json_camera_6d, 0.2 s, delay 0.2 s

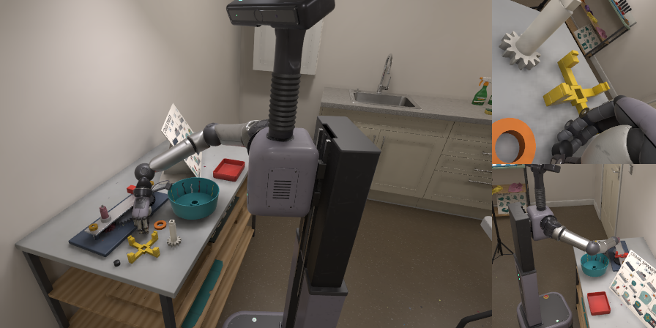R -359 232 966, -5 90 43, 4 43 -90, 11, tips 12 26 104, 20 50 105, 5 49 106, -9 36 47. Base. Camera 688, 3 -88 -47
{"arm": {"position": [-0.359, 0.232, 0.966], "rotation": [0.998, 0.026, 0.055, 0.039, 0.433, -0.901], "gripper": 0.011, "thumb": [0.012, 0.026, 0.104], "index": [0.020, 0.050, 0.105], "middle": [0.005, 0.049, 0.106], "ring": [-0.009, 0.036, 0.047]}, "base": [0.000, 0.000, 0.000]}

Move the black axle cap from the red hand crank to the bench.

{"arm": {"position": [-0.359, 0.234, 0.967], "rotation": [0.998, 0.027, 0.056, 0.038, 0.433, -0.900], "gripper": 0.020, "thumb": [0.012, 0.021, 0.105], "index": [0.020, 0.055, 0.105], "middle": [0.005, 0.055, 0.106], "ring": [-0.009, 0.036, 0.047]}, "base": [0.000, 0.000, 0.000]}
